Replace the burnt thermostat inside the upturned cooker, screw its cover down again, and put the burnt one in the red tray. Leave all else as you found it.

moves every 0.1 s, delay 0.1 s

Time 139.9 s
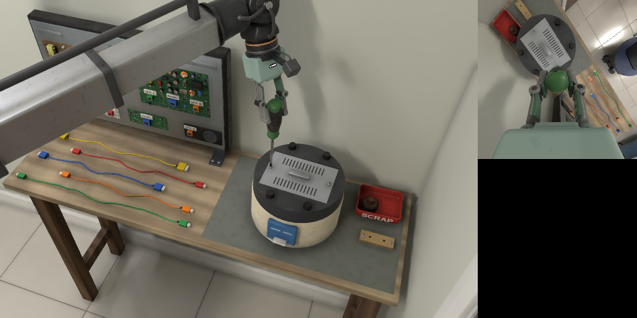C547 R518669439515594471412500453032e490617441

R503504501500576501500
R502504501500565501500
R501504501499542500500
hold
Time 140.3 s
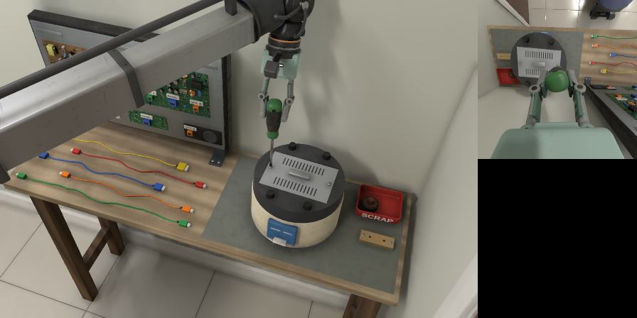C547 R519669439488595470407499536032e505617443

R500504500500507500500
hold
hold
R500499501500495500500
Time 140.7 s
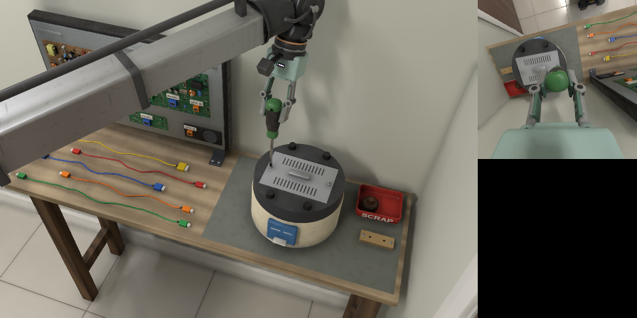C547 R519669439483594472414499552032e508617442

R500494501499487500500
R499493501500467500500
R498493500500448500500
R497497499500434500500
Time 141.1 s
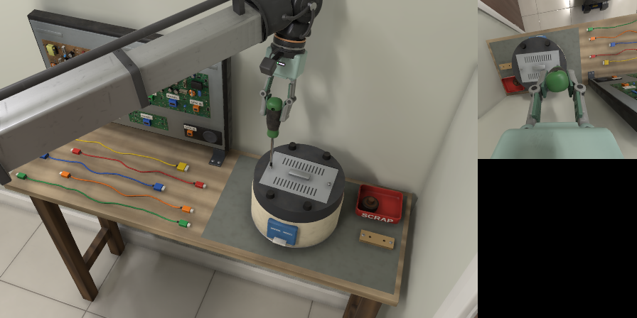C547 R519668439486594470408499539032e506616443

R498499499499429500500
R498499499499427500500
R498499499499426500500
R498500498500426500500
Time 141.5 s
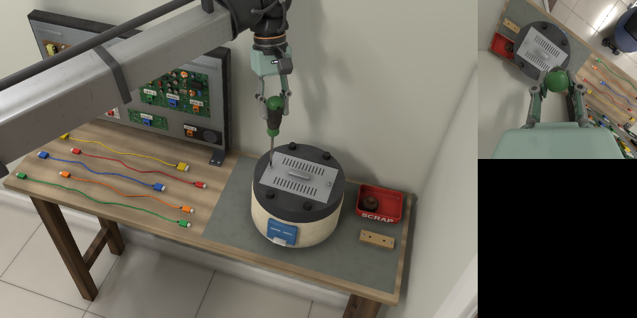C547 R518667439512594469407499463032e492615442

R498500498500426500500
R499500498500426500500
R499499498500426499500
R500499498500427499500
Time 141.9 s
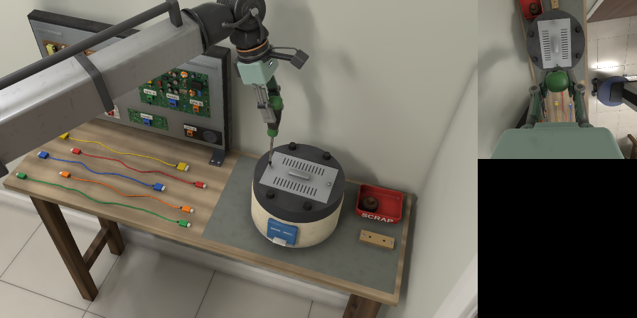C547 R518667439531594489467499405032e480616431

R501499497500428499500
R501500498500429500500
R502500498500429500500
R501500499500429500500
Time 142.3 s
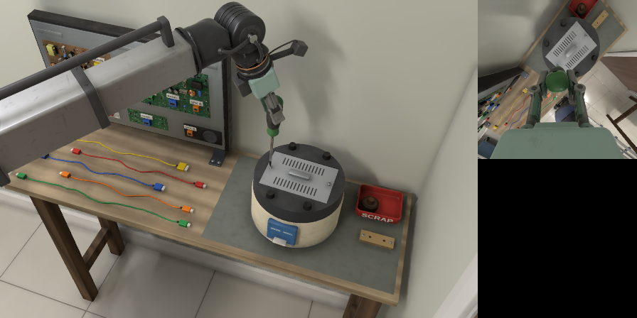C547 R518667438529594515548499413032e480616416

R502500499500428499500
R502500499500426499500
R503500500500426500500
R503500500500426500500
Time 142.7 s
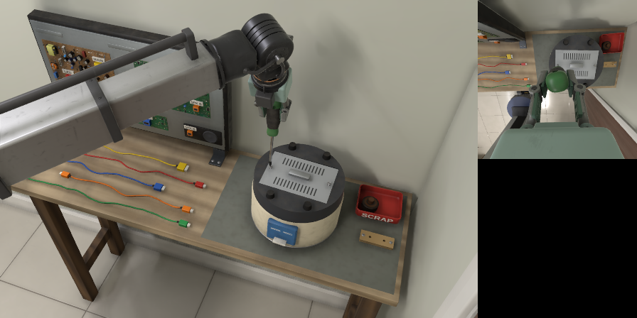C547 R518667438509594532597499477032e491616408

R502500501500426500500
R502500501501425500500
R502500501500427500500
R502500501500445501500
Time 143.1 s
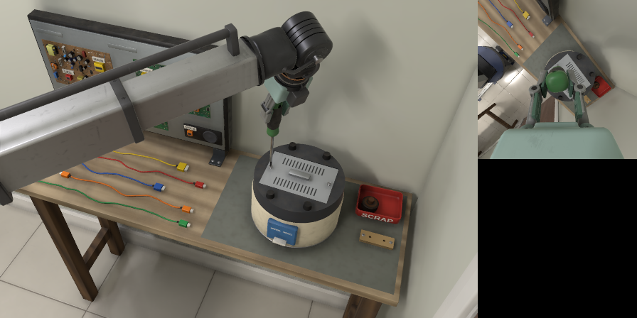C547 R519667438482594527581499558032e507616412

R501502501500469500500
R500504500500488500500
R499507499500498500500
R499507500500519500500
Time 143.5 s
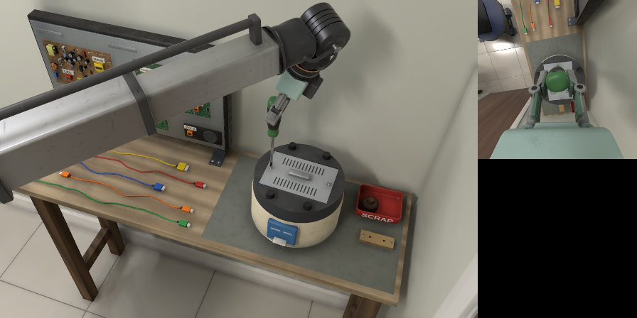C547 R520668438471594515545499589032e514616418

R499505499500543500500
R498503498500563500500
R498503498500572500500
R498503499500575500500
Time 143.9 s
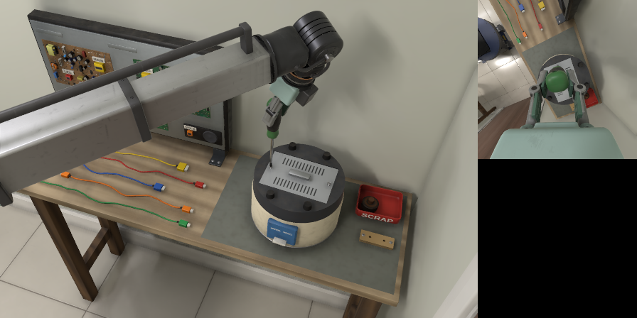C547 R519669438479594526574499567032e509617413

R498503500500576501500
R498503500500576501500
R498503500500575501500
R498503501500573501500
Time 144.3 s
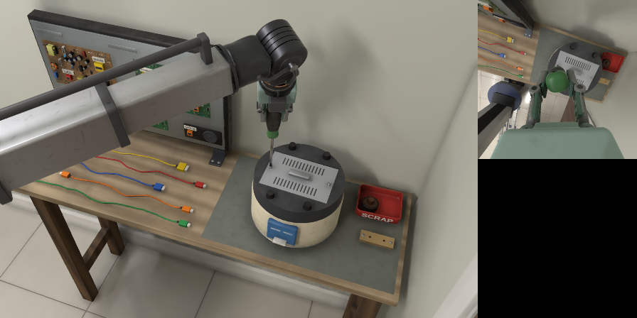C547 R518669438506594533599498488032e493617408

R499503501500571501500
R499503502500570501500
R500503502500571501500
R500503502500572501500
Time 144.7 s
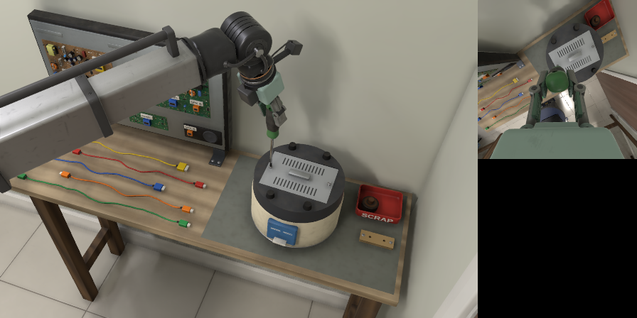C547 R518669438528594519558499419032e480618415

R500503502500572501500
R500503502500573500500
R501503502500574500500
R501503501500575500500
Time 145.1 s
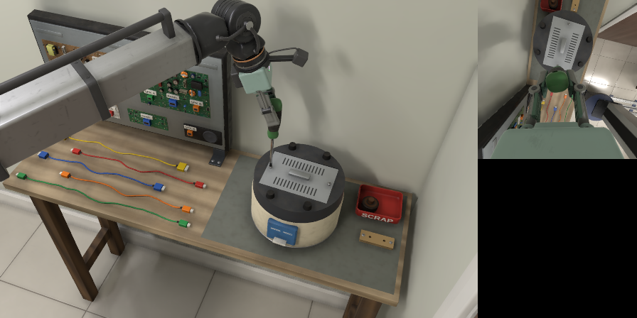C547 R518669439533594493480499402032e479617429

R502503501500576501500
R502503501500577500500
R502503500500577500500
R502503500500576500500
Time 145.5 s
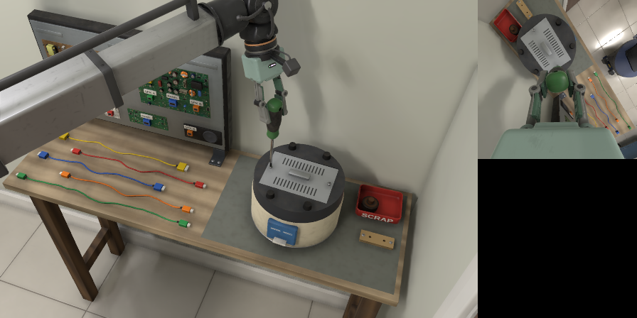C547 R518669439516594471413500451032e489617441

R503503500500576501500
R503503500500567501500
R502503500499545501500
hold
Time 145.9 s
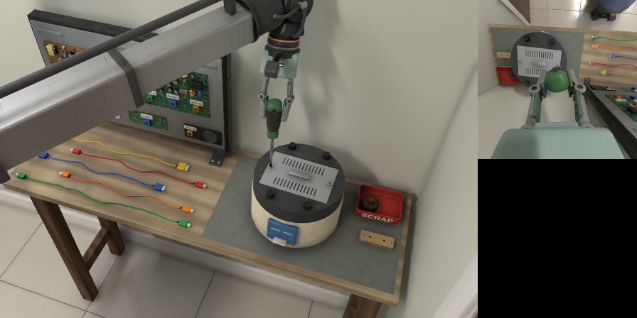C547 R519669439488594469406499534032e505617443

hold
hold
R500503500500501500500
hold
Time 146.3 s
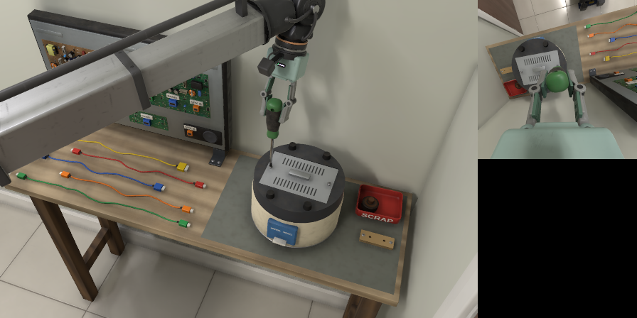C547 R519669439482594472414499551032e508617442

hold
R500498500500496500500
R500494500500488500500
R499493500500468500500
R498494500500448500500
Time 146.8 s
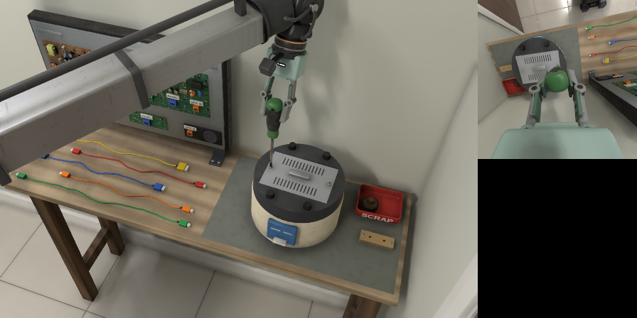C547 R519668439484594471410499545032e508617442

R497497500500434500500
R497499499499428500500
R497499499499426500500
R498500499500426499500
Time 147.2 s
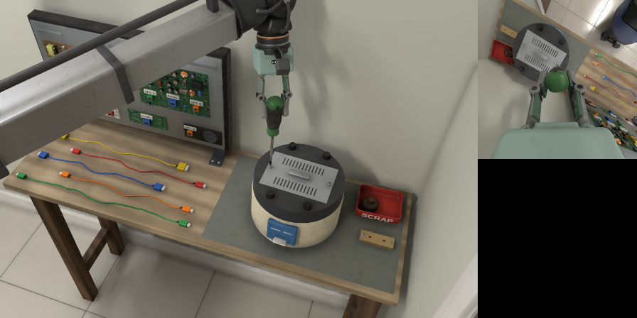C547 R518667439508594468404499473032e496615443

R499500499500426499500
R499500498500426500500
R499499497499426500500
R499499497500426500500
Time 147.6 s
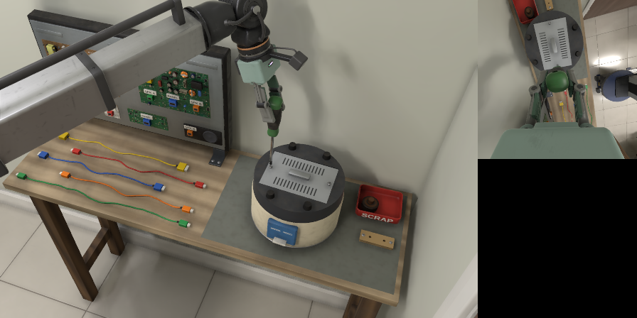C547 R518667439530594485458499409032e482616434

R500499498500427499500
R500500498500428499500
R501500498500429499500
R501500498500430500500
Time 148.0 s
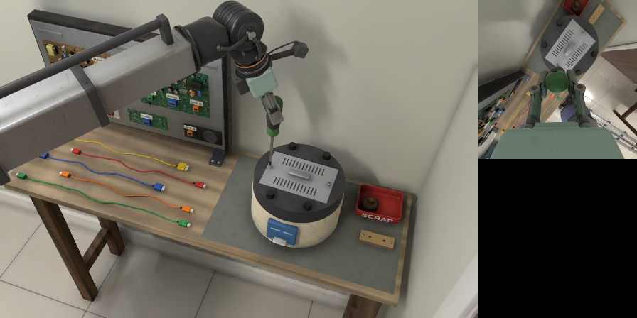C547 R518667438531594512539499408032e479616420

R502500499500429500500
R502500499500427500500
R503499499500426499500
R502499500500426500500
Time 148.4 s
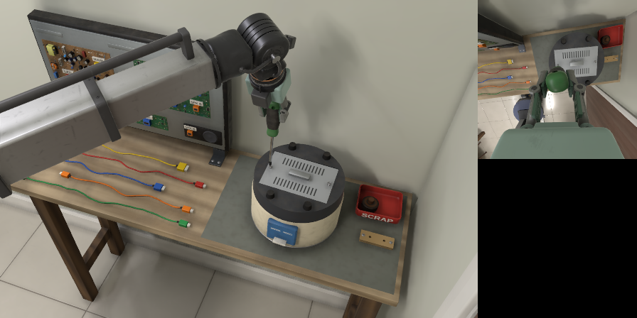C547 R518667438511594531594499467032e488616409

R502500500500426500500
R502500501500426500500
R502500501501426500500
R502500501501427500500
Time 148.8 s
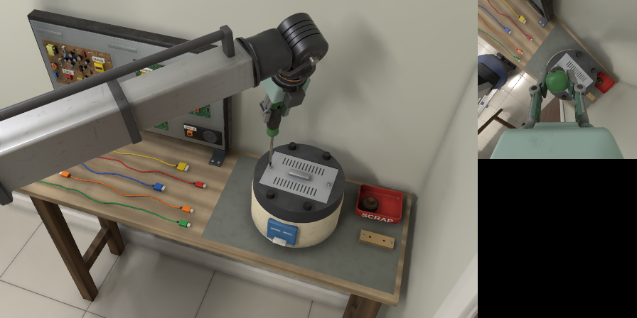C547 R519667438484594529587499549032e503616410

R502501501500445500500
R502502500500468500500
R500504500
R500507499500498500500
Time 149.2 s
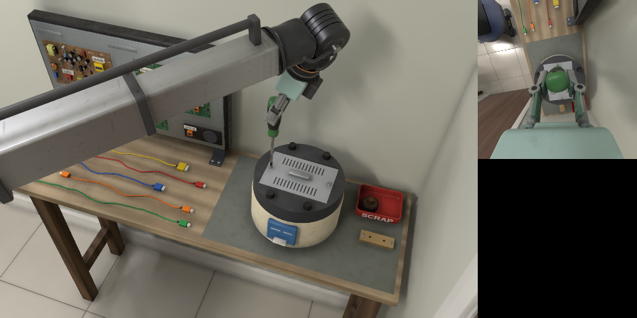C547 R520668438471594516545499589032e514616418

R499507500500519500500
R499505499500543500500
R498503499500563500500
R498503499500573500500
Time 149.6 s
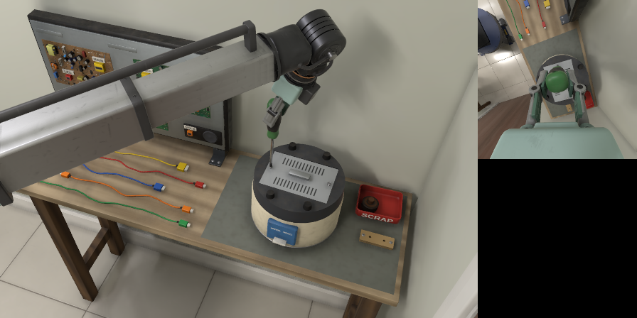C547 R519669438476594523567499575032e512617415

R498503499500576500500
R498503499500576501500
R498503500500575501500
R498503501500574501500
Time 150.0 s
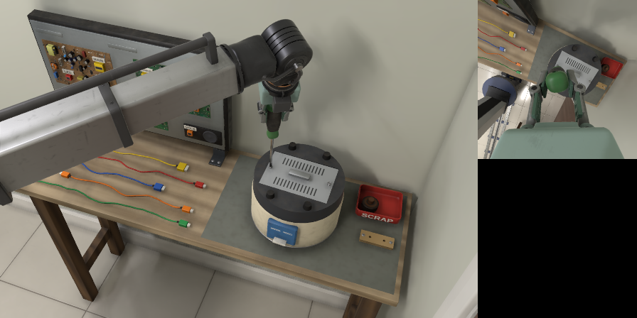C547 R518669437502594534600499498032e497617408

R498503501500573501500
R498503501500571501500
R499503501500571501500
R500503502500571501500
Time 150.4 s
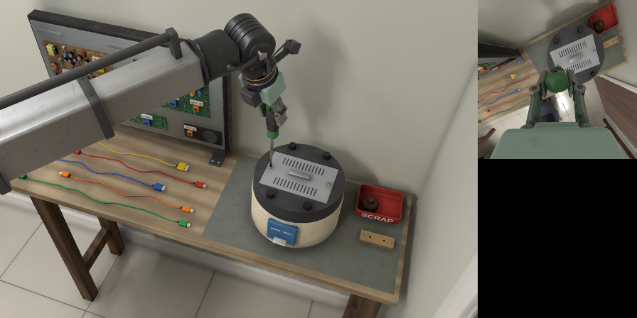C547 R518669438526594522566499425032e483618412

R500503502500572500500
R500503502500572500500
R501503502500573500500
R501503502500574500500
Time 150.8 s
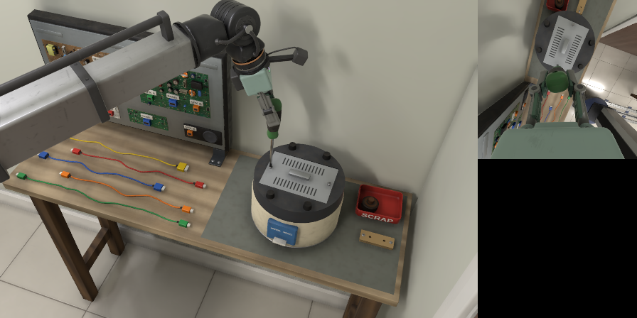C547 R517669439533594496491499400032e478618425

R502503501500576500500
R502503501500576500500
R502503500500576500500
R502503500500576500500
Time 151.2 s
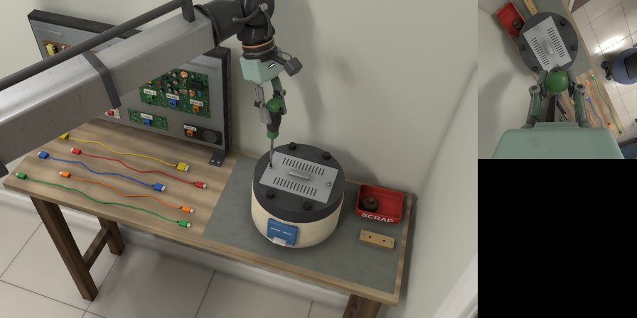C547 R518669439519594473418500442032e486617439

R503503500500577501500
R503503500500577501500
R503503500499567501500
R501503500499545501500
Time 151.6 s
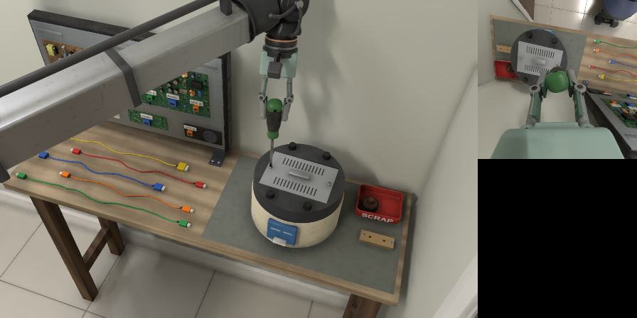C547 R519669439491595469403499525032e502617443

hold
hold
hold
hold
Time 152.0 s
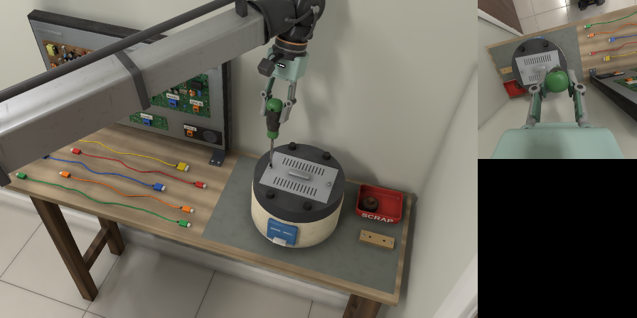C547 R519669439483594472414499551032e508617442

R500498500500496500500
R500494500500488500500
R499493500500468500500
R498494500500448500500
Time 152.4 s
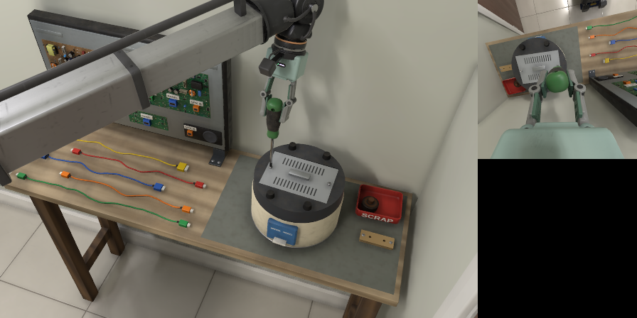C547 R519668439485594471410499544032e508617442

R497497500500434500500
R497499500499428500500
R497499499499427500500
R497500499499426499500
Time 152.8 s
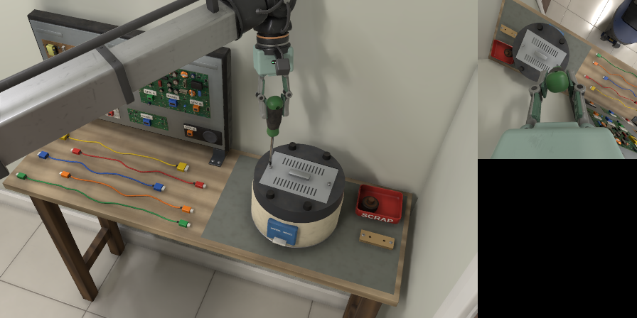C547 R518667439508594468404499473032e496616443

R498500498500426500500
R499500497500426500500
R500499497500426500500
R500499498500426499500
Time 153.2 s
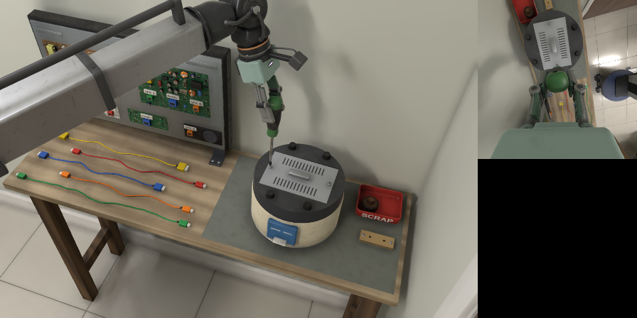C547 R518667439529594485457499410032e482616434

R500499498500427499500
R500500498500428499500
R501500498500429500500
R501500498500429500500
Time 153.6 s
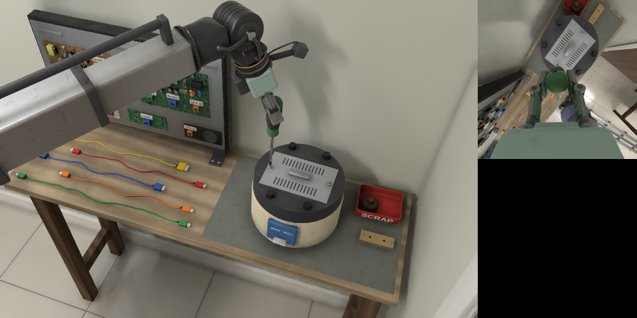C547 R518667438531594512539499408032e479616420

R502499499500429500500
R502500499500427499500
R503500499500426499500
R502500500500426500500
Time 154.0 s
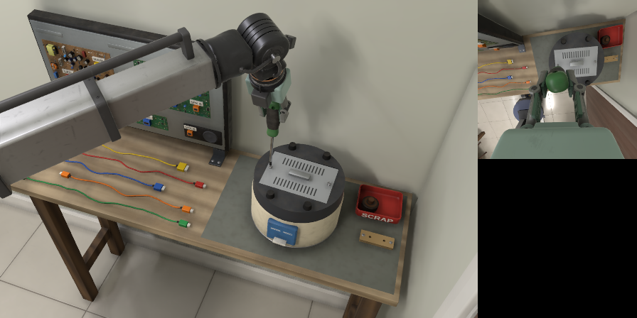C547 R518667438512594531594499467032e488616409

R502500500500426500500
R502500501500426500500
R502500501500426500500
R502500501500427500500
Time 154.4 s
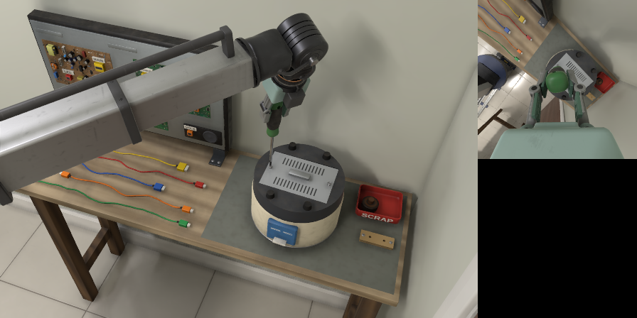C547 R519667438484594529587499549032e503616410

R502500501500445500500
R501502500501468501500
R500504500
R500507499500498500500
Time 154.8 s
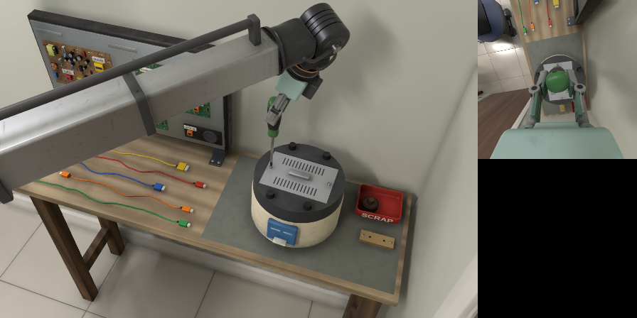C547 R520668438470594516545499589032e514616418

R499506500500519499500
R498504499500543500500
R498503499500563500500
R498503499500573501500
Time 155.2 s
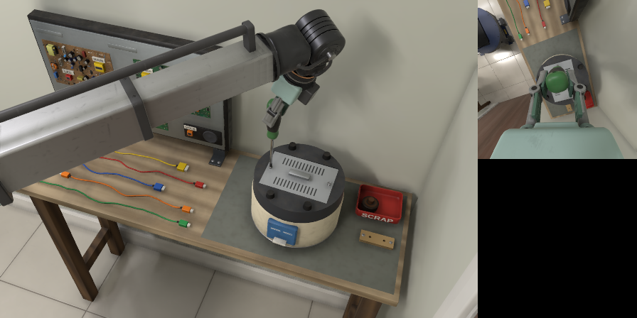C547 R519669438476594523567499575032e512617415

R498503499500576501500
R498503499500576501500
R498503500500575501500
R498503501500574501500
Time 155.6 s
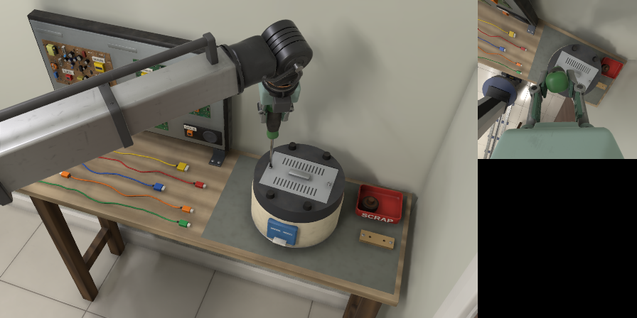C547 R518669437502594534600499498032e497618408

R498503501500573501500
R499503501500571501500
R499503501500571501500
R500503502500571501500
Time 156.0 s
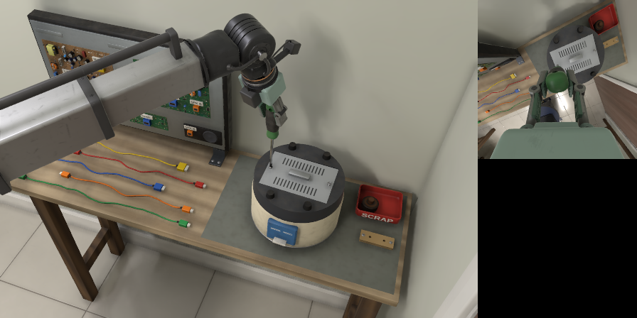C547 R518669438526594522566499425032e483618412

R500503502500572500500
R500503502500572500500
R501503502500573500500
R501503502500574500500
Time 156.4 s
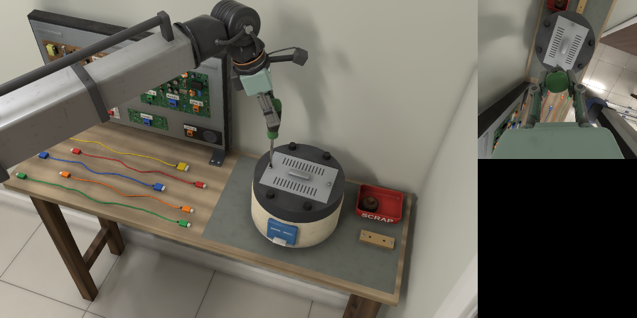C547 R517669439533594496491499400032e478618425

R502503501500576501500
R502503501500576500500
R502503501500577500500
R502503500500576500500
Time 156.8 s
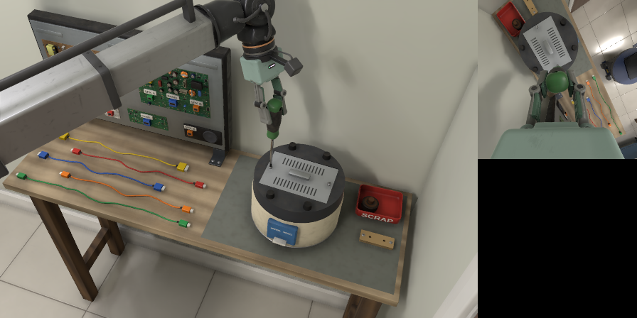C547 R518669439519594473419500442032e486617439

R502503500500577501500
R503503500500576501500
R502503500499567501500
R501503500499545501500
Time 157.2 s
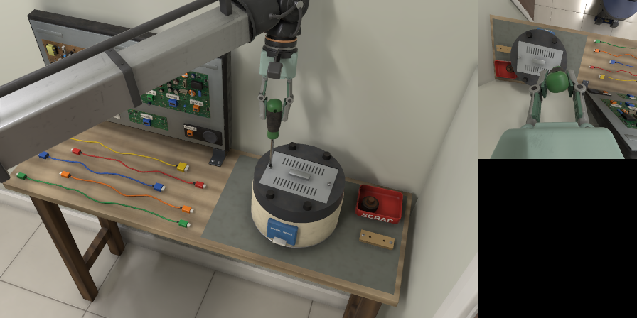C547 R519669439491595469403499525032e501617443

hold
hold
hold
R500503500
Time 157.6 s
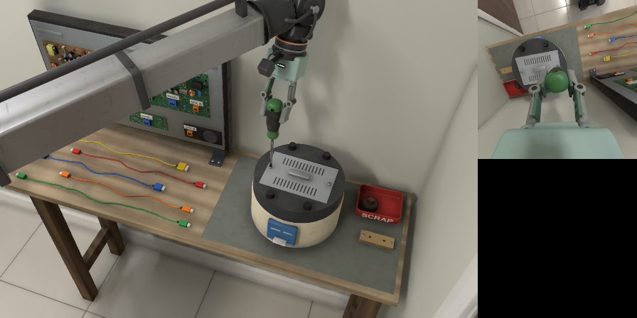C547 R519669439483594472414500551032e508617442

hold
R500499500500497500500
R499495500500491500500
R499493500500472500500
R498493500500452500500
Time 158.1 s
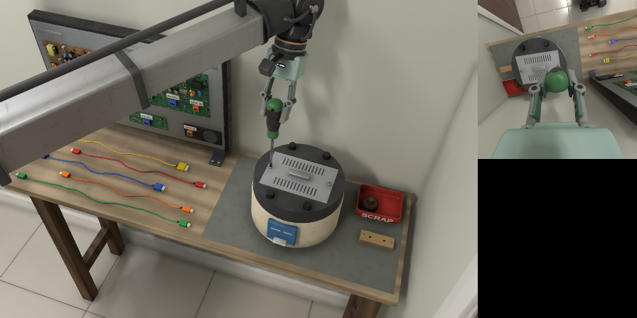C547 R519668439484594471411499546032e508617442

R497496500500436500500
R497499500500429500500
R498500499500427500500
R498500499499426499500
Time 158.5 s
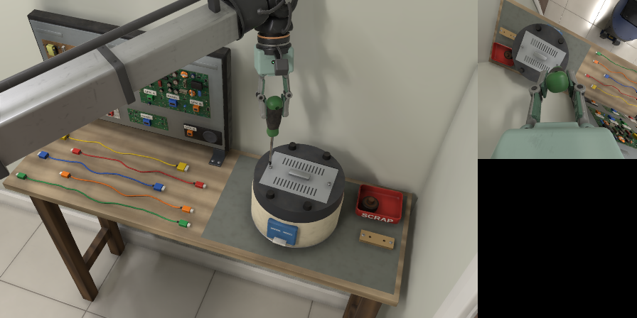C547 R518667439507595468403499477032e496616443

R498500498499426499500
R498499498500426499500
R499499497500426500500
R500499497500426500500
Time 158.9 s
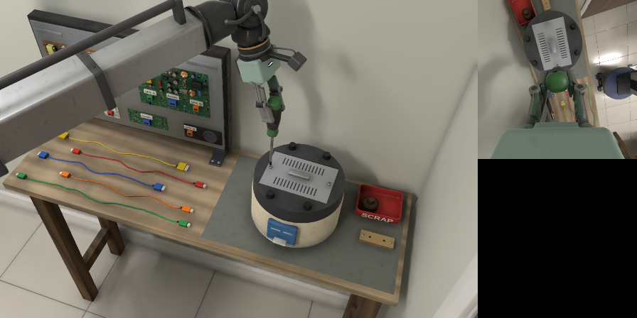C547 R518667439529594484454499411032e482616435

R500500498500427500500
R500500498500428499500
R501500498500429499500
R501499498500429499500
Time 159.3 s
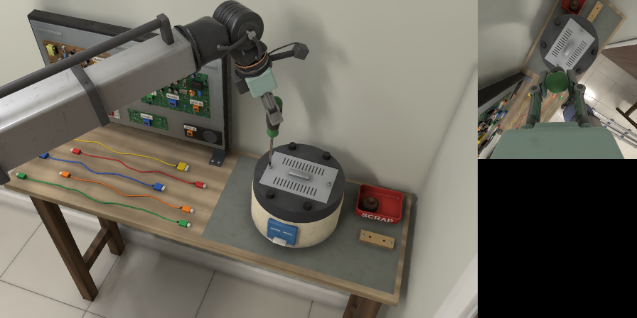C547 R518667438531594511535500406032e479616420

R502499499500429500500
R502500499500428500500
R503500499500426499500
R502500499500426499500
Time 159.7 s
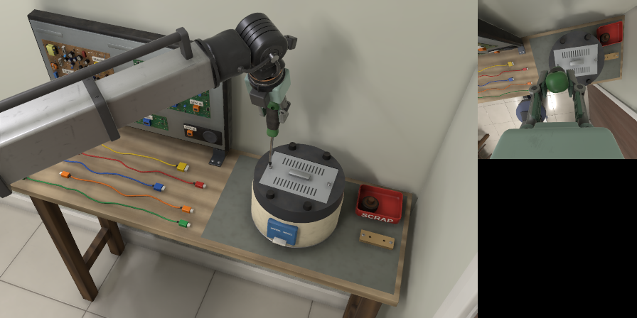C547 R518667438513594530593500462032e487616410

R502500500500426500500
R502500501500426500500
R503500501500425500500
R503500501500426500500
